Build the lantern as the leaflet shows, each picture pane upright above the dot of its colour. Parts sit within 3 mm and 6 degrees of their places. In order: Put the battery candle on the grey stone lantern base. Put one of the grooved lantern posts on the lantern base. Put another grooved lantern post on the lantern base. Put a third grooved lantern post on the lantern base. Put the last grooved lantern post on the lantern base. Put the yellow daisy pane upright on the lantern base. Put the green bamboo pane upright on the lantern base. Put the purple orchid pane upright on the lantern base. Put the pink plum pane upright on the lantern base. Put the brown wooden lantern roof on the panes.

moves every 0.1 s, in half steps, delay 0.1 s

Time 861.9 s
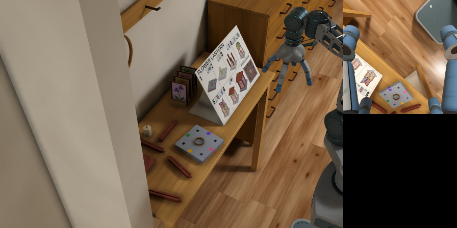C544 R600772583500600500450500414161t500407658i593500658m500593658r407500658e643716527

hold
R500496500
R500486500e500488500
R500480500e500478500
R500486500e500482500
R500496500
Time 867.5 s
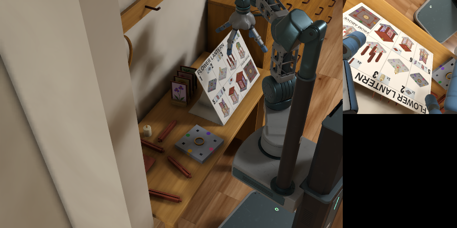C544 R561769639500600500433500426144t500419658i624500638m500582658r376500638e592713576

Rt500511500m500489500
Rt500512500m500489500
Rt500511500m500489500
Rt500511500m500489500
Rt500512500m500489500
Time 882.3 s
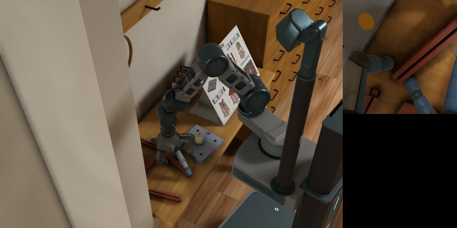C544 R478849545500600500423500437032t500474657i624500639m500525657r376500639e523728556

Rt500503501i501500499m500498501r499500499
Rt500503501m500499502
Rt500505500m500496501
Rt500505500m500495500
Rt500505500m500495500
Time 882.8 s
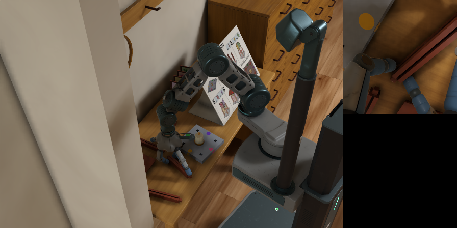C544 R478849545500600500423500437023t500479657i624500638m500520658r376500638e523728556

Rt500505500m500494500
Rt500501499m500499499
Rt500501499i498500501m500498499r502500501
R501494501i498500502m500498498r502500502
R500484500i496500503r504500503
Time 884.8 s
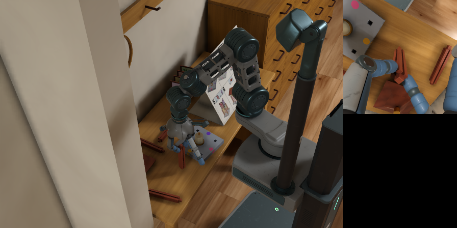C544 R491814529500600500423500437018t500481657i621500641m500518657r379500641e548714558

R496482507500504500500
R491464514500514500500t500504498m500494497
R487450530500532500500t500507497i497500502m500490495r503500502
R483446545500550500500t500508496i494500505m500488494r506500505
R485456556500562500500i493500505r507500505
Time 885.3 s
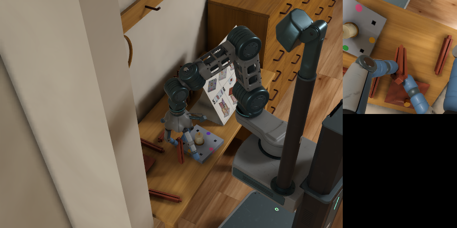C544 R489805534500600500413500451016t500483657i619500642m500517657r381500642e550714560

R492470564500568500500i493500505r507500505
R498480566500570500500i493500505r507500505
R504488567500570500500i493500505r507500505
R509494567501568499500i493500505r507500505e520502523
R513498568501568499500t500506497i493500504r507500504
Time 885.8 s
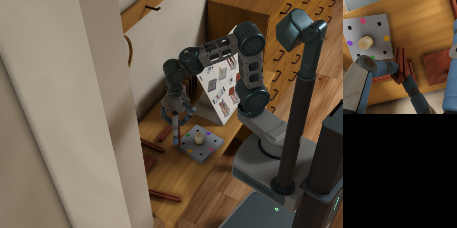C544 R488799551500600500401500513015t500483657i609500650m500517657r391500650e555713565

R523502572500566500500
R533506574500562500500
R549514584500546500500i496500502r504500502
R563522590501526501500i495500502r505500502
R571532581501512501500
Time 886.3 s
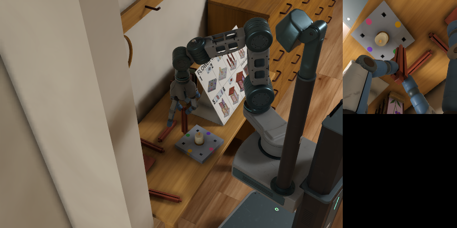C544 R497801572500600500421500561015t500483657i602500654m500517657r398500654e564713570

R569538562i496500502r504500502
R546540536
R524534513
R508520500
hold
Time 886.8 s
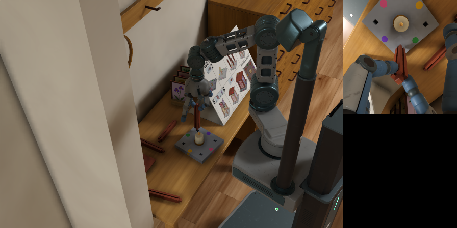C544 R510811583500600500422500563015t500483657i597500656m500517657r403500656e574713573

hold
hold
R499502501
R499506504
R500508506
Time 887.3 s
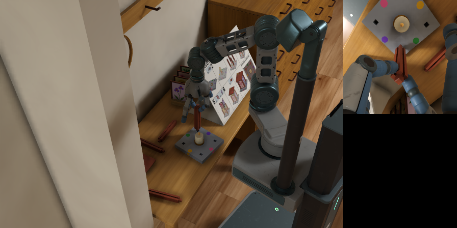C544 R510811583500600500422500563015t500483657i597500656m500517657r403500656e574713573

R500508503
R500508500
R500508500
R500506500
R499504496
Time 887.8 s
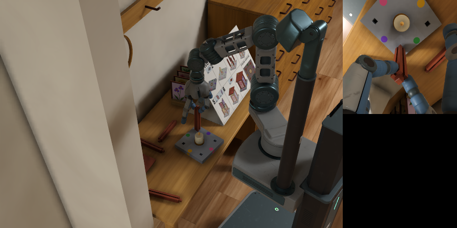C544 R510813584500600500422500563015t500483657i597500656m500517657r403500656e572713573

R499504493
R497504491
R497504494
R499504499
R500506500
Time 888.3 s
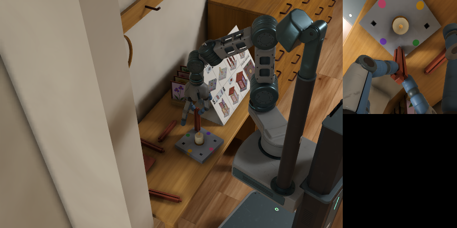C544 R509815583500600500422500563015t500483657i597500656m500517657r403500656e571713573

R500508500
R500506500
hold
R500500500
hold
R500500500
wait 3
Rt500503499m500494498
Rt500501500m500499500
Rt500498500m500502500
Rt500496500m500504500
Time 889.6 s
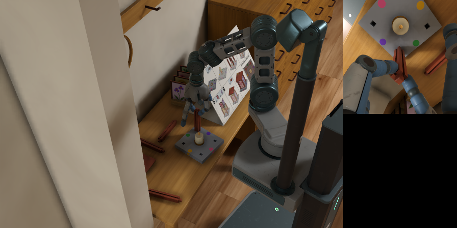C544 R509815583500600500422500563017t500482657i597500656m500518657r403500656e571713573

Rt500496499m500504499
Rt500497500
Rt500498500i513500493m500503500r487500493
Rt500498501i517500490m500503501r485500491
R500492500i516500490r485500491
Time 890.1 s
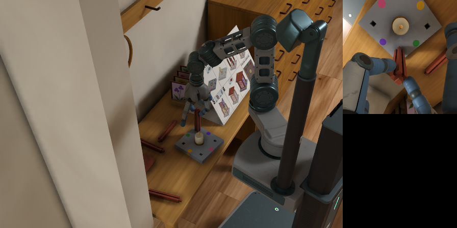C544 R509816583500600500422500563026t500477657i603500653m500522657r397500653e571713573

R500480500i513500490r486500490
R496462499t500499500i511500491r488500491
R486444494i509500493r491500492
R458450485i505500496r494500495
R418476477499502499500i503500498
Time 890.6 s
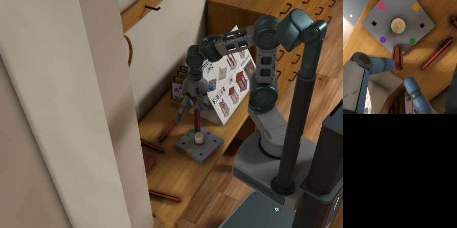C544 R507806582499600500423499563029t500476657i622500640m500524657r379500640e574713573

R401516488499500499500
R409556516500494500500i501500499
R430580546501488501500
R447590563501484501500
R461590563501486501500
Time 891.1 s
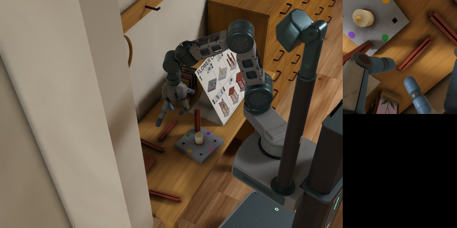C544 R485817585501600500419501559030t500476657i624500638m500524657r376500638e550716574

R477586556500488503500
R490572541500492503500
R497552520
R500530506
R501512501
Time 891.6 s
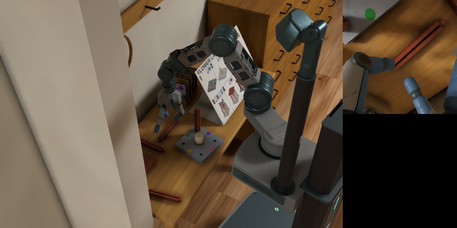C544 R480835596500600499415501553030t500476657i624500638m500524657r376500638e535725581

hold
hold
hold
R500516500
R500534500
R500546500
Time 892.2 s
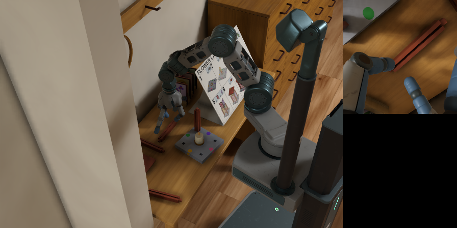C544 R481837596500600500415500553030t500476657i624500638m500524657r376500638e534726581

R500550500
R500540500
R499526501
R500512500
hold
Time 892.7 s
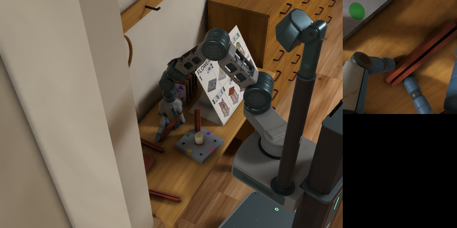C544 R480848596500600500415500553030t500476657i624500638m500524657r376500638e528730583

hold
Rt500504500m500495500
hold
Rt500504500m500495500
Rt500504500m500495500
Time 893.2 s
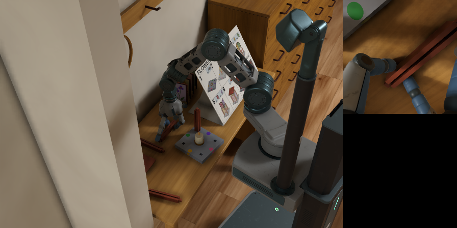C544 R480849596500600500415500553022t500479657i624500638m500520657r376500638e528730583

Rt500504500m500495500
Rt500504500m500495500
Rt500500499i499500501m500498499
Rt500500499r501500501
R500500500i498500502r502500502
R500490500m500499499
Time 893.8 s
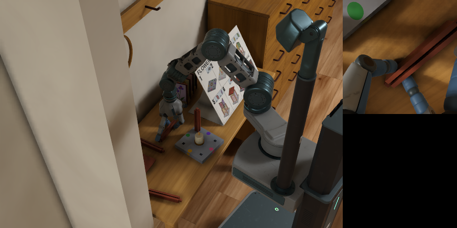C544 R480849596500600500415500553018t500481657i624500639m500517658r376500638e528730583

R499478499
R497460497i499500501
R493442493
R490426484
R486418474m500498499
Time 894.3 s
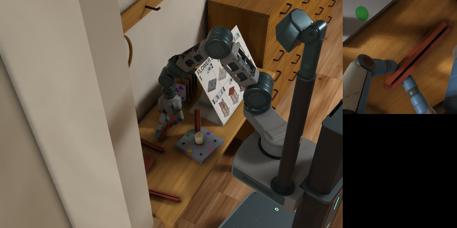C544 R480840595500600500415500553018t500481657i622500640m500518658r378500640e532727581

R479420464
R474430459e513488479
R472446457
R475462460
R481478469
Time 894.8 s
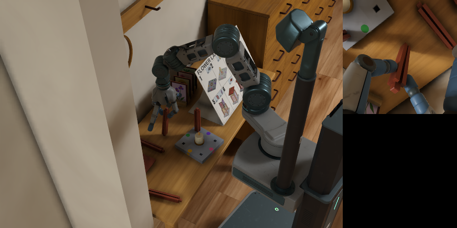C544 R474821586500600500415500553018t500481657i622500640m500517657r378500640e537721575

R487488479
R494494491
hold
hold
hold
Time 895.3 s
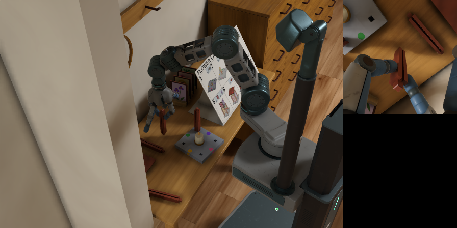C544 R471817581500600500415500553018t500481657i622500640m500517657r378500640e536721573

R503482500t500504498m500494497r501500501
R510462499500502500500t500507497i496500503m500490495r504500503
R535444490500504500500t500508496i493500506m500488494r507500506
R562434481500506500500r507500505
R585434473500508500500t500507497i493500505r507500505
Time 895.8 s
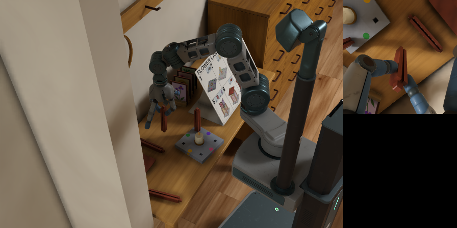C544 R474810580500600500416500554016t500482657i618500643m500516657r382500643e541718572

R599442470500510497500i493500505r507500505
R605454470500510497500i494500504r507500505
R611464470499510499500i493500505r507500505
R615478474499510499500i494500504r507500504
R616496479499510499500
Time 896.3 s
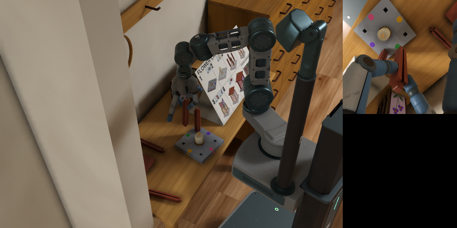C544 R500796572499600500421499561015t500482656i609500650m500516657r392500651e571713570

R611526481500510497500i500500499r502500501
R598554483499510496500i501500499r503500502e578510522
R568572487497510497500i499500500r504500502e539498520
R543576492499508499500i495500503r503500501e506492511
R520562495e484490504
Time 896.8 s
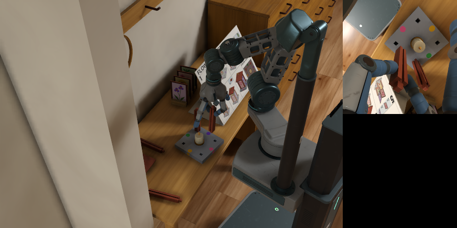C544 R526805568499600500427499568015t500482656i606500652m500516657r398500654e594715574

R506540497499502499500i495500502r502500501
R500518500
hold
R500500500i497500501r502500501
hold
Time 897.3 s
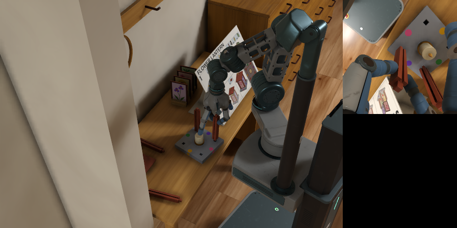C544 R529815567500600500429500570015t500482656i599500655m500516657r401500656e591714575

R501500501
R503504503
R504506504
R503508506500502500500
R501508504
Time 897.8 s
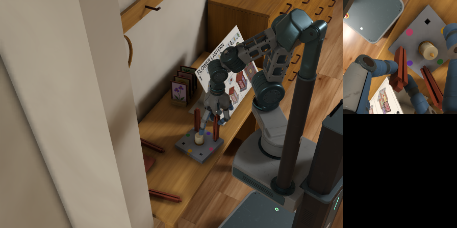C544 R529815567500600500429500570015t500482656i597500655m500516657r402500656e591714575

R501508501
R500506500
R497504497
R494504494
R494504491
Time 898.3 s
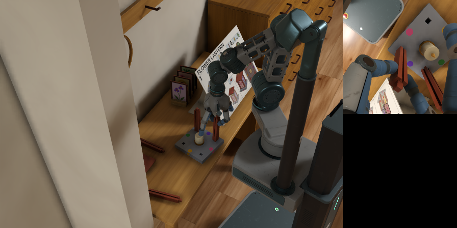C544 R529817567500600500429500571015t500482656i597500655m500516657r402500656e590713574

R494502491
R497504494
R499506499
R500508500
R500508500
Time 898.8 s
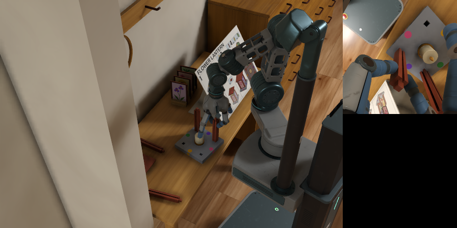C544 R528819566500600500429500571015t500482657i597500656m500516657r402500656e588713574

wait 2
Rt500505498m500492497
Rt500501499m500498499
Rt500499500m500501500
Rt500496500m500503500
Rt500495500m500504500
hold
Rt500498500i510500495m500504500r490500495
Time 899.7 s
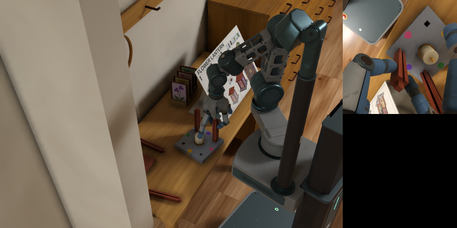C544 R528820566500600500429500571022t500479657i597500656m500519657r402500656e587713574

Ri515500492m500504500r485500491
R500496500t500499501i519500489r482500488
R500486500i517500488r484500488
R499470499i512500490r488500490
R493444496500498500500i508500493
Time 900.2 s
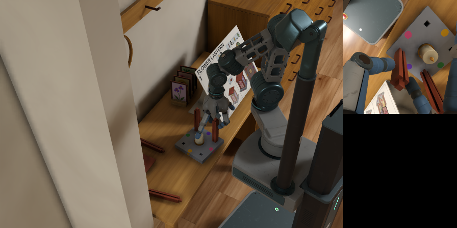C544 R528818566500600500429500571029t500476657i616500645m500524657r385500645e588713574

R485426490500494500500r496500497e520500506
R465422481500480500500r497500498e494496503
R446432477500464500500r499500499
R425460484500454500500r499500499
R412486496501448499500
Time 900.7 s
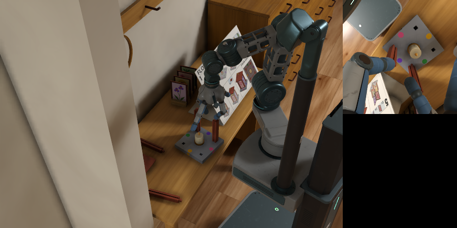C544 R521801563500600500420500560030t500476658i623500639m500524657r376500638e589713575

R412504505500444500500
R416512509500442500500
R421514510501442501500
R421516510501440501500
R421520510500440503500
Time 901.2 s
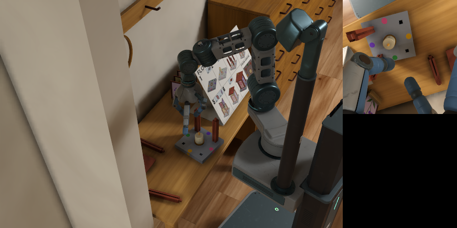C544 R499800564501600500401501512030t500476658i624500639m500524657r376500638e567713571

R424522511500440503500e428522498
R426526508501440501500
R431532501501440501500
R439548492500440503500
R453566484500442503500
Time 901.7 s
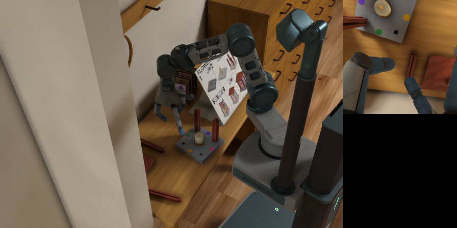C544 R479807566501600500410501457030t500476658i624500639m500524657r376500638e547719570

R465578478501446501500
R472584474501450501500
R479582476501458501500
R483574480499468501500
R489558486499482501500
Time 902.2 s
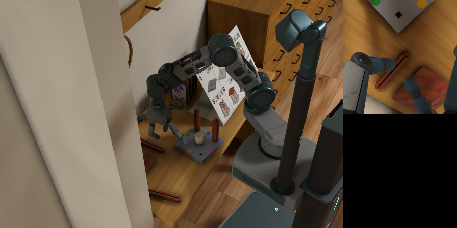C544 R469827560501600500440501420030t500476658i624500639m500524657r376500638e532726566

R493540493
R500518497501498501500
hold
hold
hold
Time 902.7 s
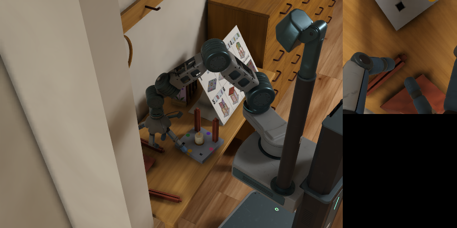C544 R468836558500600500448500415030t500476658i624500639m500524657r376500638e527730565

R500516500
R500534500
R500546500
R501550501e484528501
R501540501
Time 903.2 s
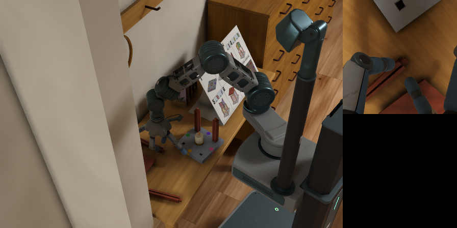C544 R468842558500600500447500415030t500476658i624500639m500524657r376500638e524732565

R501526501
R500512500
hold
R500500500
hold
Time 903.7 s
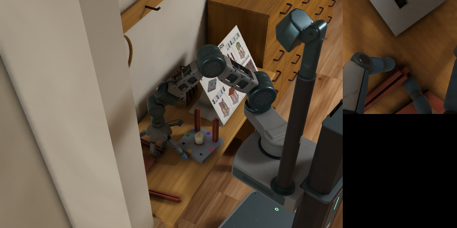C544 R468849559500600500447500415030t500476658i624500639m500524657r376500638e522736565

Rt500505500m500496500
hold
Rt500505500
Rt500505500m500496500
Rt500505500m500496500
Rt500505500m500496501
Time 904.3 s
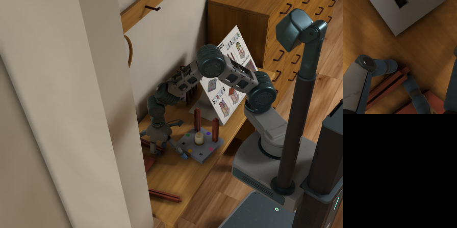C544 R468849558500600500447500415020t500482658i624500639m500520657r376500638e522736565

Rt500501499m500499499r501500501
Ri499500501r502500502
R500500500r503500503
R500490500i498500501m500498499r503500503
R500478500i499500501
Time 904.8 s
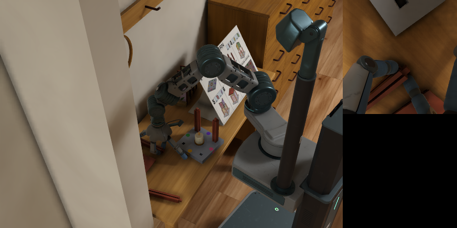C544 R468849558500600500447500415018t500483657i623500639m500520657r378500639e522736565

R499458501i498500502r502500502
R497440503i498500502r501500500
R491424506r499500499
R486416508i500500499
R480414511
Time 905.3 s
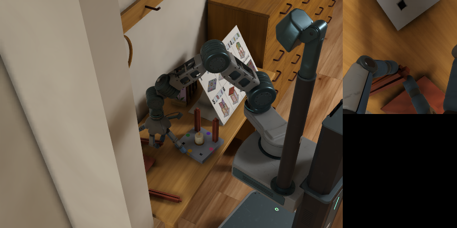C544 R467836559500600500447500415018t500483657i620500641m500520657r380500642e527730566

R474418514
R473432518
R473448518
R477466514
R484482510
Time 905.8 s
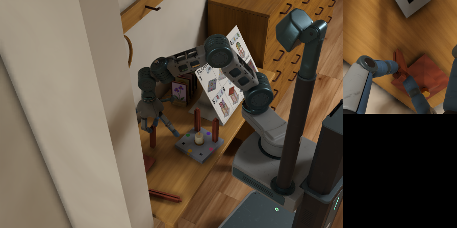C544 R461816563500600500447500415018t500483657i621500641m500520657r379500641e528726567

R491494506
R497498503
hold
hold
R503488489t500504498m500494497
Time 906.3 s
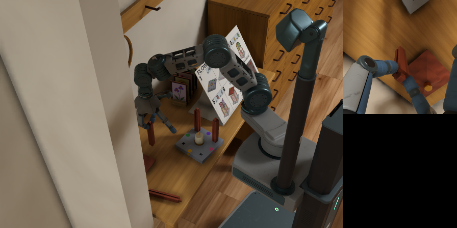C544 R458813565500600500447500415018t500483657i621500641m500520657r379500641e527727567

R510474476500502500500t500506497i497500503m500489495r503500503
R534468458500504500500t500507497i493500505m500488494r507500505
R560470444500508500500t500507497i492500506r508500506
R584474446500512500500i493500505r507500505
R601480454499512499500i493500505r507500505
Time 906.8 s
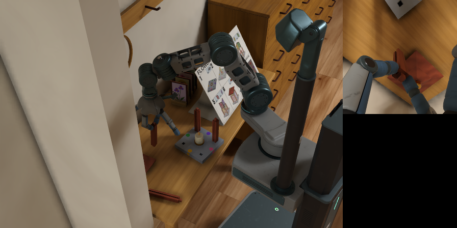C544 R467807554499600501444500417015t500484657i615500646m500518656r385500646e539720564

R609488469499514499500i493500505r507500505
R613496479499514499500i493500505r507500505
R615502483499514499500i493500504r507500504
R613506487500512497500
R602510493500510497500
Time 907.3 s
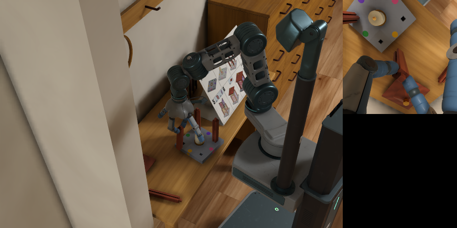C544 R494805548499600500434499425015t500484657i606500652m500518656r394500652e559714567

R585516498i496500502r504500502
R554520501497504497500
R527522502i496500502r504500502
R508516500
R503506500
